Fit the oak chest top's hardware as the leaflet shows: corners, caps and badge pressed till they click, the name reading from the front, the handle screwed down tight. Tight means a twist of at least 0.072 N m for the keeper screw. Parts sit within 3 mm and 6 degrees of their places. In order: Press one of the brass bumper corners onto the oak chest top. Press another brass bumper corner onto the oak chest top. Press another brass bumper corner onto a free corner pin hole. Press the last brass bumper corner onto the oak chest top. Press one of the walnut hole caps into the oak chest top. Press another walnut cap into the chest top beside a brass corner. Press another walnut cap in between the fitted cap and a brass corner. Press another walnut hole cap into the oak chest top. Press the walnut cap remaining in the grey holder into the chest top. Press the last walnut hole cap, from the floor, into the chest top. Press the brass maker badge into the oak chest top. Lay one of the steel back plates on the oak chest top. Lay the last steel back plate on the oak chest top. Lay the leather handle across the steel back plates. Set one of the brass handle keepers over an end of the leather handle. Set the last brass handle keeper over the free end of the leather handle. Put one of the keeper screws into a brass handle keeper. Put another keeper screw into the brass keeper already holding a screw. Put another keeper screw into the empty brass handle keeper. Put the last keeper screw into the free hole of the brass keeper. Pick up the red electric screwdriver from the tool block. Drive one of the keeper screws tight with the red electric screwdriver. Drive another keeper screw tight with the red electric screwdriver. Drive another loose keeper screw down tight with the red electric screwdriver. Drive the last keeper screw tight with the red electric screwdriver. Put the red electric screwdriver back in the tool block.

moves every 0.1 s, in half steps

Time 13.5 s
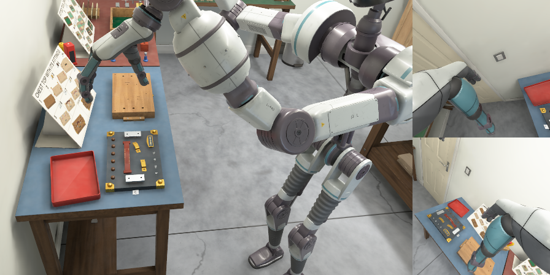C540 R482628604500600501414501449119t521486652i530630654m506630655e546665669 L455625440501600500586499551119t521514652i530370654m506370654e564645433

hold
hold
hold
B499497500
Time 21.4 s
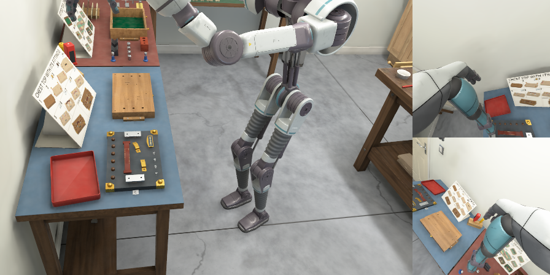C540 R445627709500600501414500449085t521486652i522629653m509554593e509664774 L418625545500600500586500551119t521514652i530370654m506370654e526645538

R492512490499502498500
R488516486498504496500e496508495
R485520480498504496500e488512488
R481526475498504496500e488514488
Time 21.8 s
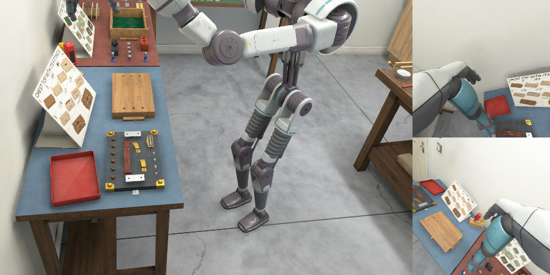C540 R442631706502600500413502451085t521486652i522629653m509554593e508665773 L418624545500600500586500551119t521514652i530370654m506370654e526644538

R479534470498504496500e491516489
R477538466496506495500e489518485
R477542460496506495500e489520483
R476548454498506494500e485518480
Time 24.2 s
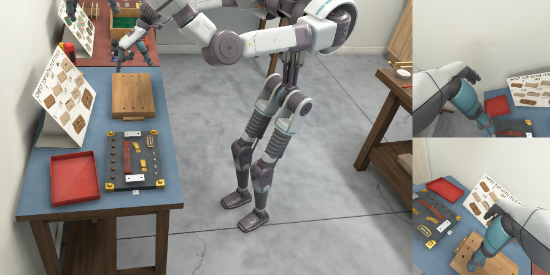C540 R439708607513599497408511463085t521486652i522629653m509554593e478683727 L418625545500600500586500551119t521514652i530370654m506370654e526645538

R544554423500494506500e479492459
R544552429500494504500e479490461
R544550438498494505500e481490465
R543548443499492507500e483488466
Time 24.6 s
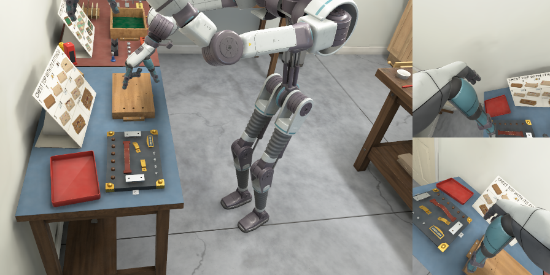C540 R449720591508600498409507458085t521486652i522629653m509554593e474681718 L418625545500600500586500551119t521514652i530370654m506370654e526644538

R542546450500492506500e483488466
R539538458500494506500e484486468
R537540465500494504500e486488471
R533538471500494504500e487488475
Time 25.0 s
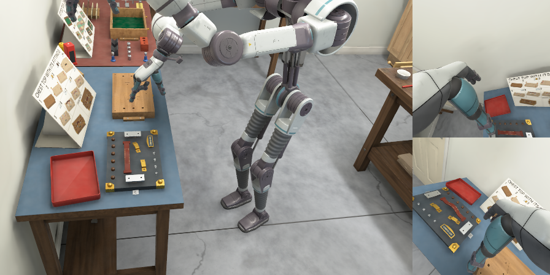C540 R456729583504600499411503454085t521486652i522629653m509554593e470678711 L418625545500600500586500551119t521514652i530370654m506370654e526645538

R528532473500494504500e489486474
R528528478502494504500e491488478
R524526484501496502500e492490482
R521522487501496502500e494490485
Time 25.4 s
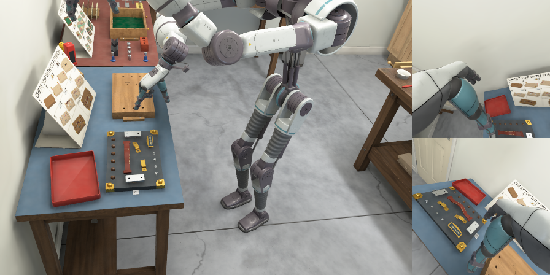C540 R462735578501600500413501451085t521486652i522629653m509554593e468676706 L418625545500600500586500551119t521514652i530370654m506370654e526644538

R515518489501496502500e495492487
R512514493e496494491
R509512496500498500500e496496495
Re497496497
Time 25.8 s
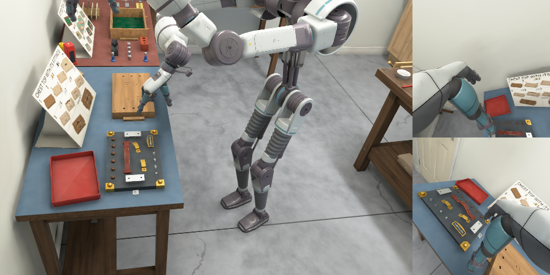C540 R464738576500600500414500449085t521486652i522629653m509554593e467674703 L418625545500600500586500551119t521514652i530370654m506370654e526645538

R502502499
hold
hold
hold
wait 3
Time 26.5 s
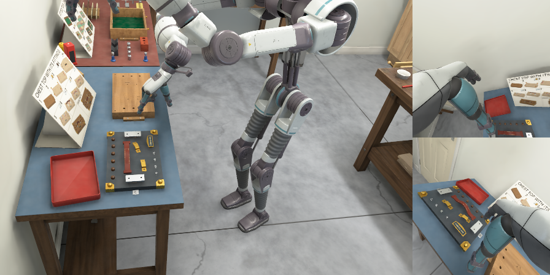C540 R465738576501600500414501449085t521486652i522629653m509554593e467674703 L418625545500600500586500551119t521514652i530370654m506370654e526645538

R500508500t500501500i499493502 L513500490e512500478
R500516500t500504501i499488502 L529500477e526498452
R503520501501500502500t500507501i500486501 L553498456e545496421
R502520499t500509501i500488500 L572498444e562492398
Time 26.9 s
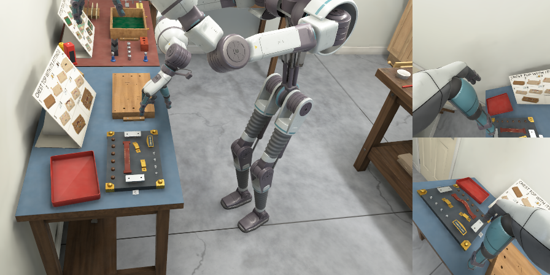C540 R465742577500600500414500449073t522492653i521615654m509554593e468675703 L426625539500600499586501551119t521514652i530370654m506370654e531644529

R502520499t500511501i500490500 L583498435e575488389
R503520501t500511500i500490500 L589498432e576496401
R502520504t500511500i501489494 L591498432e584492404
R502522504t500511500i502489488 L589500432e595478402
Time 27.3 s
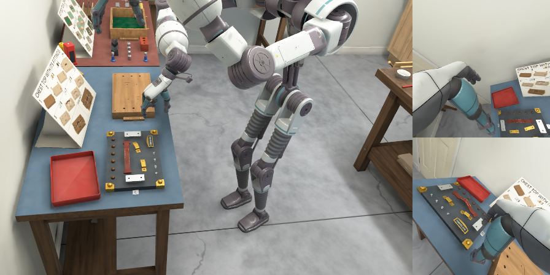C540 R465746577500600500414500449052t522505653i522601651m509554593e468677703 L444625525499600499586501551119t521514652i530370654m506370654e547643507

R501522502t500509498i503490483 L589498432e607462403
R500522500t500510492i502491487 L591498432e613460412
R500520500t502511485i502491493 L592496429e604478426
R503522503t502510482i501491498 L592500429e591502442
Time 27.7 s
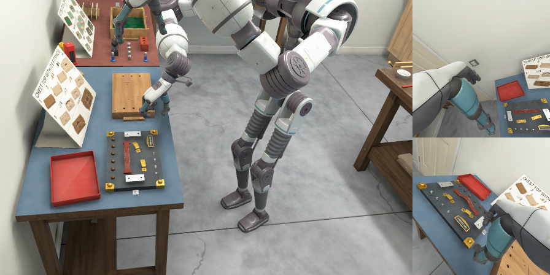C540 R465750577500600500414500449034t523518646i525590636m509554593e469679703 L461624512500600499586501551119t521514652i530370654m506370654e570637488

R503522503t502509487i501494499 L589502432e595500447
R498520501498500501500t500508494i500495500 L587496433e605486450
R501522502t500509498 L589498432e601492456
R503522503t500508500 L591500432e593506463
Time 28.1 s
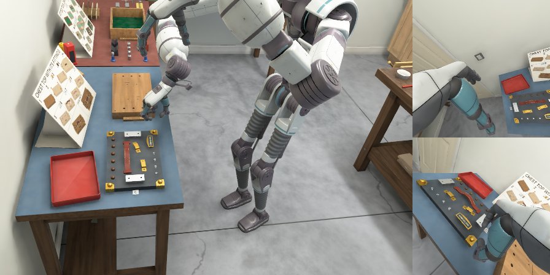C540 R465755578500600500414500449019t524529634i526583636m509554593e470681704 L479625498500600500586500551119t521514652i530370654m506370654e591636478

R501520502t500499499i500497499m500500499 L591498432e591510468
R499520503t501504498i502491496m500500497 L588496431
R502522504t500499500i500501500m500501500 L586500431
R503522503t500503501m500500501 L587502433
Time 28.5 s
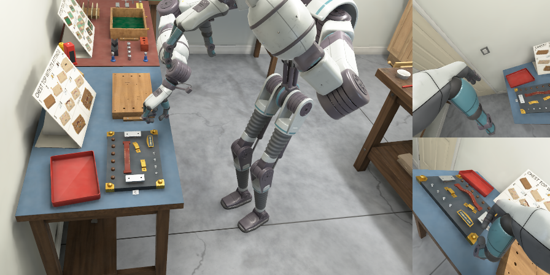C540 R466760578500600500414500449013t524533633i526579634m509554592e471684704 L500625482500600500586500551119t521514652i530370654m506370654e610639472

R503520503i499505502 L590498434
R504520505 L589498432
R502518506 L582500437e589498495
R502518506 L574500443
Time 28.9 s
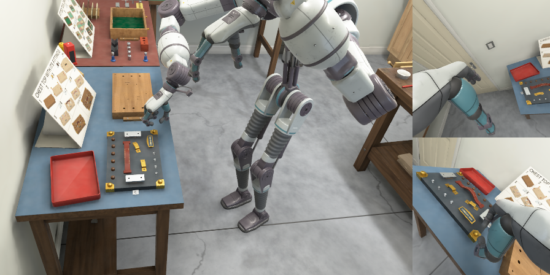C540 R466764579500600500414500449014t524534634i526582635m509554593e472685705 L519625468500600500586500551119t521514652i530370654m506370654e630640470

R502510504 L555498460
L532502473
L514502488
hold
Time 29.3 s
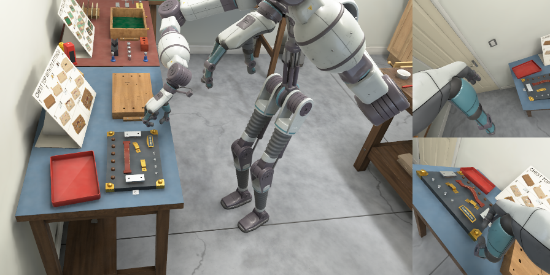C540 R466765580500600500414500449014t524534634i526582635m509554593e473686705 L525625463500600500586500551119t521514652i530370654m506370654e639640470

hold
hold
R493510494
R486522488
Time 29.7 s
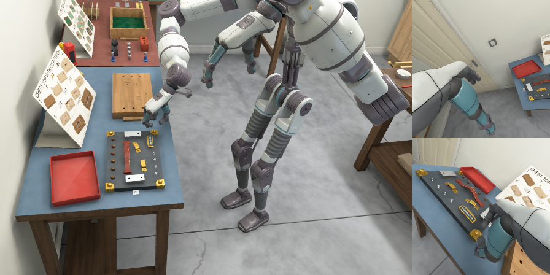C540 R465766579500600500414500449014t524534634i526582635m509554593e473686705 L525625463500600500586500551119t521514652i530370654m506370654e639640470

R486530486e498508484
R487528490
R491524495
R497518499
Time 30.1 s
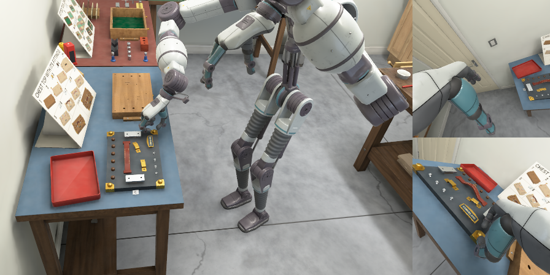C540 R463772577500600500414500449014t524534634i526582635m509554593e473688702 L525625463500600500586500551119t521514652i530370654m506370654e639640470

R502510499
hold
hold
Rt500502500i500498500
Rt500506499i501495500
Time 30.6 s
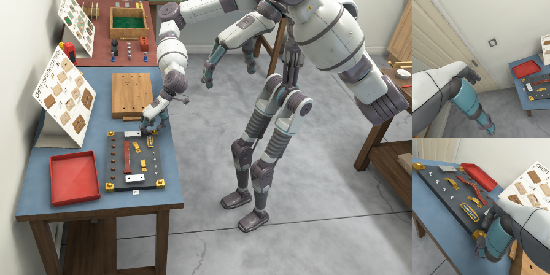C540 R463773577500600500414500449013t524534634i526582635m509554593e473689702 L525625463500600500586500551119t521514652i530370654m506370654e639640470

hold
Rt500503500i501495500
Rt500501500i500495500
Ri500495500
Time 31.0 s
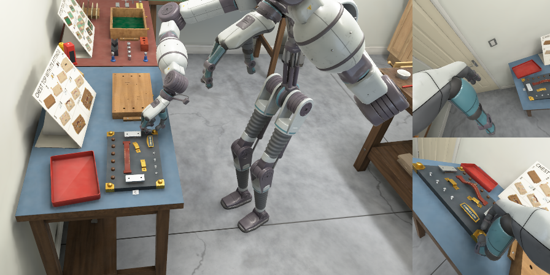C540 R463773577500600500414500449005t524539633i527575635m509554593e473689702 L525625463500600500586500551119t521514652i530370654m506370654e639640470

Rt500502500i500495500
Rt500504500i501495500
Rt500504500i501495500
Rt500502499i500498499m500500499
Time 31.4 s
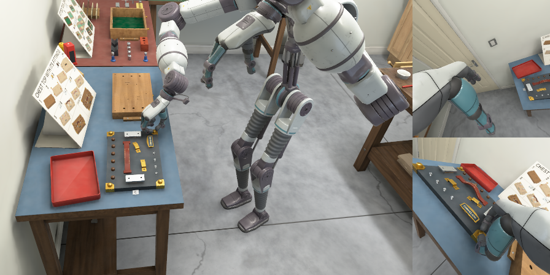C540 R463772577500600500414500449002t524540634i527572636m509554593e473689702 L525625463500600500586500551119t521514652i530370654m506370654e639640470

Rt500505497i501495496m500500497
Rt501509495i502491494m500499496
R500500500t501510495m500499496
R500490500t501511496i502490495m500500496
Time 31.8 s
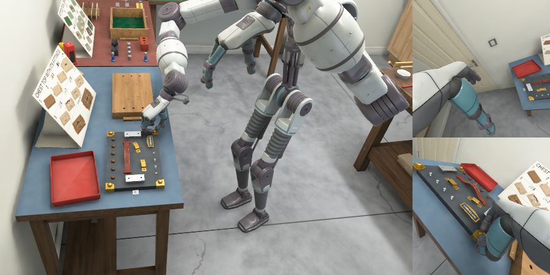C540 R463773577500600500414500449002t524540633i527572636m509553589e473689702 L525625463500600500586500551119t521514652i530370654m506370654e639640470

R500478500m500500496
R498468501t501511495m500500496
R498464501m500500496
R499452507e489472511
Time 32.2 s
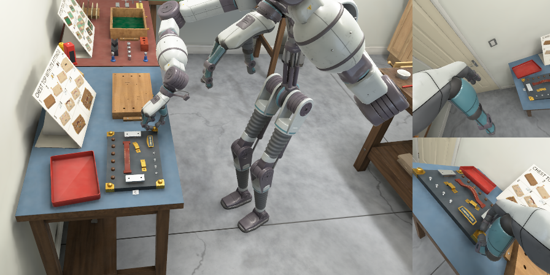C540 R463767577500600500414499449002t524541634i528572636m509554584e472687703 L525625463500600500586500551119t521514652i530370654m506370654e639640470

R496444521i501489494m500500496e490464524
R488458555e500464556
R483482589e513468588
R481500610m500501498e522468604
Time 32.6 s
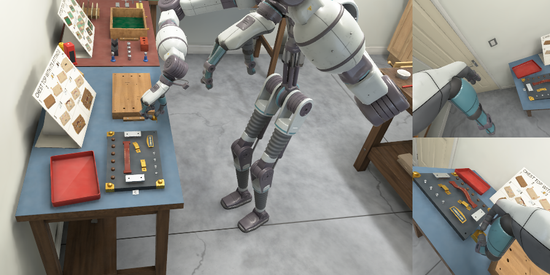C540 R461758588499600500414499449002t524541634i527572636m509554581e472680714 L525625463500600501586500551119t521514652i530370654m506370654e639640470

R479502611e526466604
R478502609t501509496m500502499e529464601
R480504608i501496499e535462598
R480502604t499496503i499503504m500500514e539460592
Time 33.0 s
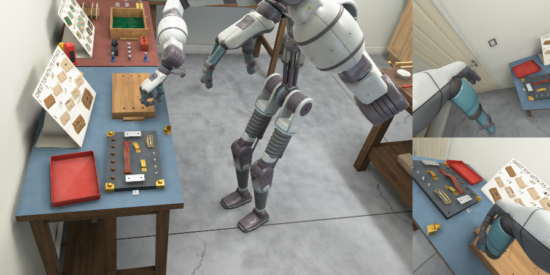C540 R458759608499600500414499449000t525548630i528564632m509555579e478672736 L525625464500600500586500551119t521514652i530370654m506370654e639640470

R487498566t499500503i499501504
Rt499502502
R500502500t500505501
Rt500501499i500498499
